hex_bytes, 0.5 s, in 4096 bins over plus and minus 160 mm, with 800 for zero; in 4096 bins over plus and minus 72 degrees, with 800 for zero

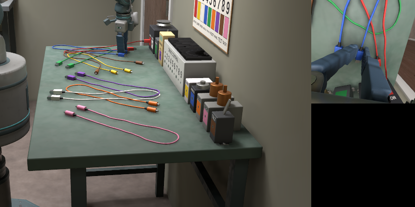R -127 506 1953, -1 99 13, 19 -13 97, 15. Base. Camera 520, 1 36 93, 100 -4 0

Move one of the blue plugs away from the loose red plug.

92996859080D7FF762FFF800800800
